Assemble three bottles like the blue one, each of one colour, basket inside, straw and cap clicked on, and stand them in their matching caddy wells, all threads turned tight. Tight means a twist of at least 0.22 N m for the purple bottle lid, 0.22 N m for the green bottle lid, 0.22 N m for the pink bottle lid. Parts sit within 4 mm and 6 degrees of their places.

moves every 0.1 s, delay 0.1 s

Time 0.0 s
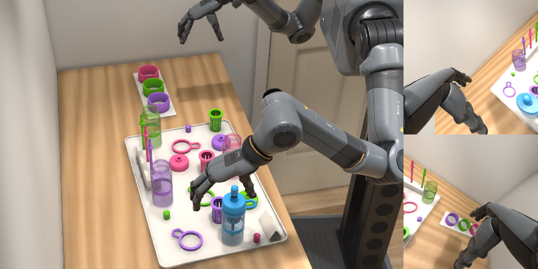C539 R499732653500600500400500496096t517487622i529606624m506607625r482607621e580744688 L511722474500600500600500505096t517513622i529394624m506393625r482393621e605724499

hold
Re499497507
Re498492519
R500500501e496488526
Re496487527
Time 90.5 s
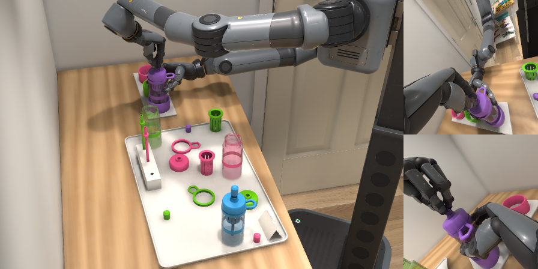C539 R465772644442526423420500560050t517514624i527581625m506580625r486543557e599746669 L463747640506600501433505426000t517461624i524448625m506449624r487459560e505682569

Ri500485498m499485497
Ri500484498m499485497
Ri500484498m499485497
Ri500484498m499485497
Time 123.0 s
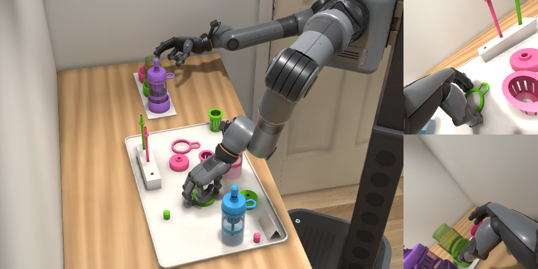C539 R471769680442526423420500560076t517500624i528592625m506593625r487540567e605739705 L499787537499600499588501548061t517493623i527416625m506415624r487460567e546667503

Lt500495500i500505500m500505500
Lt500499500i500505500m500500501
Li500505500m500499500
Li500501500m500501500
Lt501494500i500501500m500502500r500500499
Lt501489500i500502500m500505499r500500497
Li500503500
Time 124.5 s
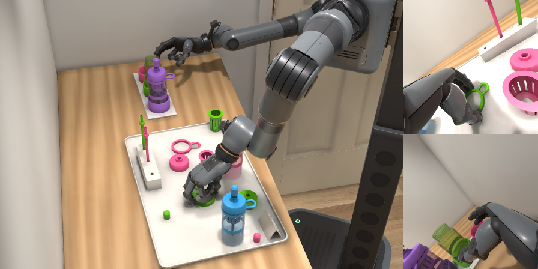C539 R471769680442526423420500560076t517500624i528592625m506593625r487540567e605739705 L500787537499600499588501548054t517490624i527420625m506419624r487460560e546667503

L494464518500508500500t500491499r500499498
L490460529500514500500
L488461538500518500500
L485464544500521500500
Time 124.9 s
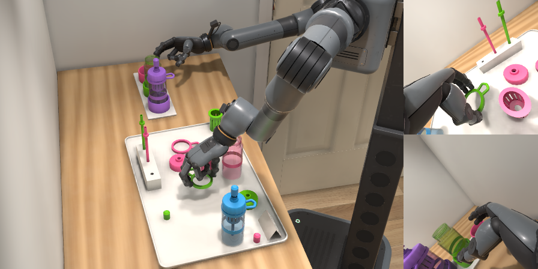C539 R471769680442526423420500560076t517500624i528592625m506593625r487540567e605739705 L497773544499600500593501537054t517490624i527420625m506419624r487458557e552659502

L484467547500523500500
L484470549500524500500
L484472551500524500500
L483474551500524500500
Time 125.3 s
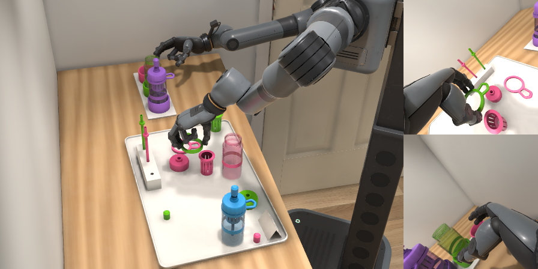C539 R471769680442526423420500560076t517500624i528592625m506593625r487540567e605739705 L491759564499600499600501505054t516490623i527420625m506419624r487458557e552657503

L483475552500525500500
L482477552501525500500
L482478553501526500500
L482479553500526501500e469505519
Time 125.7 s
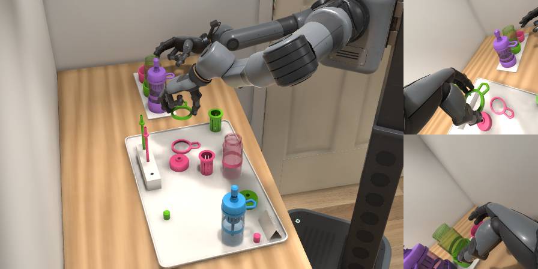C539 R471769680442526423420500560076t517500624i528592625m506593625r487540567e605739705 L483748586500600500595500468054t516490623i527420625m506419624r487458557e543660506

L482481554500526501500
L482483555500526500500
L482484555500526500500
L482486555500526500500
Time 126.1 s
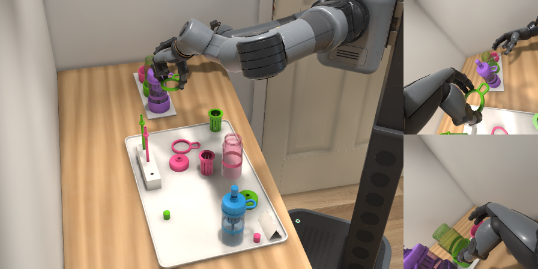C539 R471769680442526423420500560076t517500624i528592625m506593625r487540567e605739704 L475740610500600500575500434054t516490623i527420625m506419624r487458557e529662516

L482489555500527500500
L481491555500527500500
L481494556501527501500
L481500556501527501500
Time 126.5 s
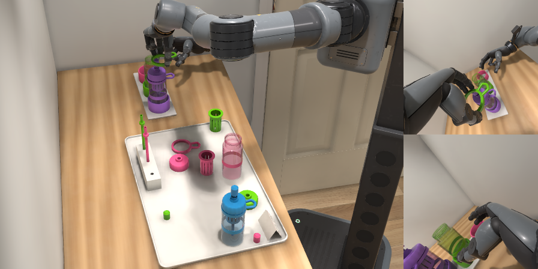C539 R471769680442526423420500560076t517500624i528592625m506593625r487540567e605739704 L467735634500600499544499410054t516490623i527420625m506419624r487458557e514662535

L482508554500527501500
L486519546500523500500
L490530532500516500500
L494533517501508501500e497523530
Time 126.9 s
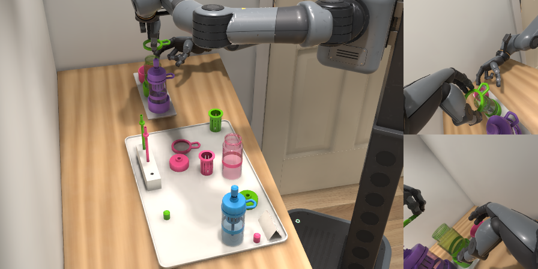C539 R471769681442526423420500560076t517500624i528592625m506593625r487540567e605739704 L460738657500600500507500400054t516490623i527420625m506419624r487458557e505671560

L497528505501503501500
L499518499
L500508498
hold
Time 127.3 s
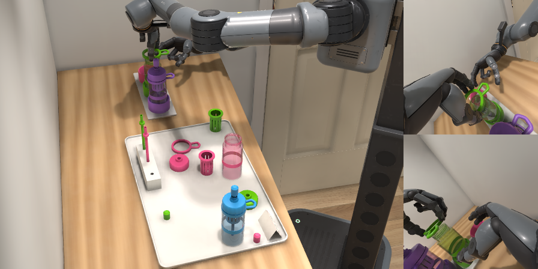C539 R471769680442526423420500560076t517500624i528592625m506593625r487540567e605739705 L458750662500600500499500400054t516490623i527420625m506419624r487458557e505679568

L500500500
hold
L501500500500500503500
L503500499500500507500
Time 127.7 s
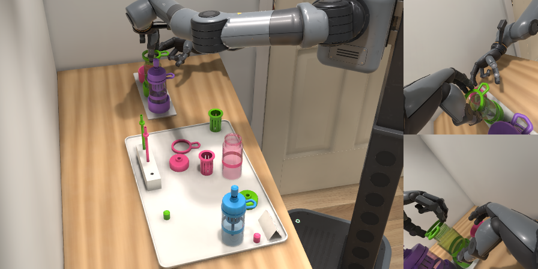C539 R471769680442526423420500560076t517500624i528592625m506593625r487540567e605739705 L458750661500600500499500400054t516490623i527420625m506419624r487458557e505679568

L505500499500500510500
L506500500500500511500
L505500500500500510500
L504502500501500508500
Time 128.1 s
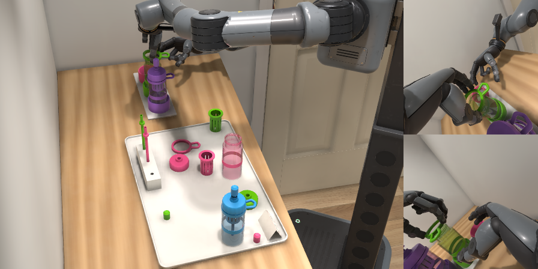C539 R471769680442526423420500560076t517500624i528592625m506593625r487540567e605739705 L459750661487599500499500400054t516490623i527420625m506419624r487458557e505675564

L503504500501500505500e500494497
L501504500
L498504500
L497504500
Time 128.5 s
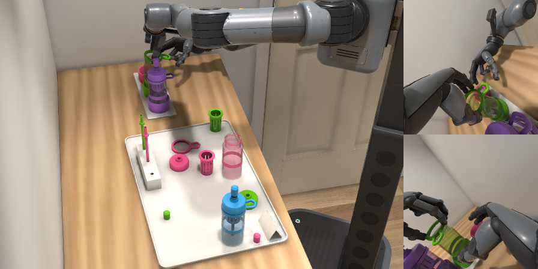C539 R471769680442526423420500560076t517500624i528592625m506593625r487540567e605739705 L460751661479598501499501400054t516490623i527420625m506419624r487458557e505673562

L496503500500500499500
L496503500500500497500
L496503500500500494500
L497503500499500491500
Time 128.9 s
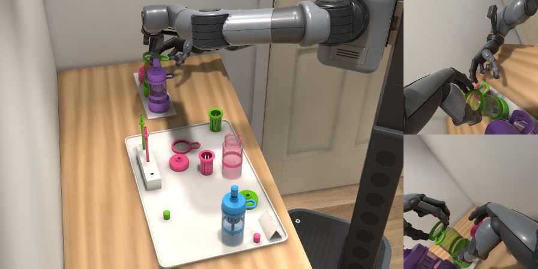C539 R471769680442526423420500560076t517500624i528592625m506593625r487540567e605739705 L458753661481598501499501400054t516490623i527420625m506419624r487458557e505675564

L498503500499500489500
L499504500500500489500
L500504500500500491500
L501505500500500495500
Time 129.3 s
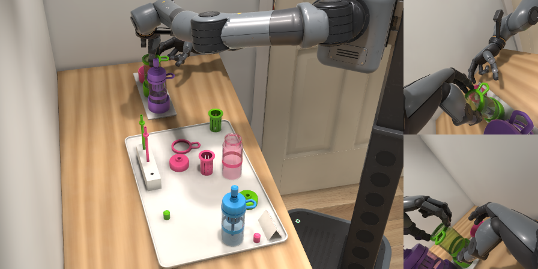C539 R471769680442526423420500560076t517500624i528592625m506593625r487540567e605739705 L458755661496600500499500400054t516490623i527420625m506419624r487458557e505680567

L500504500
L500505500
L500505500
L500505500
